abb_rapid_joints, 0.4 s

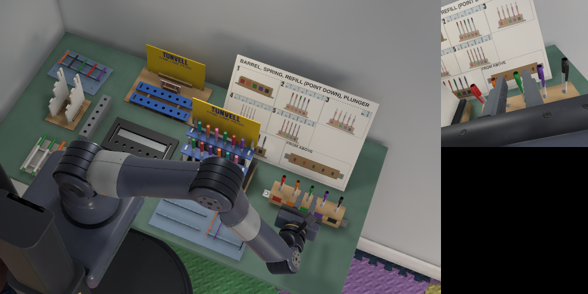R joints 85 71 72 85 77 39, 319 -512 158, 97 1 -24, 1 -100 0, 24. Torso joints 572. Base. Camera -488 -543 1689, 48 17 -86, 41 -91 4
MoveAbsJ [85.2,70.7,71.6,84.7,76.6,38.8], vmax, fine, tool0;
g_MoveTo 24.4;
Set_torso [572.2];
Set_base [0.0,0.0,0.0];

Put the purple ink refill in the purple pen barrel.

MoveAbsJ [81.7,58.8,81.4,67.6,55.3,50.2], vmax, fine, tool0;
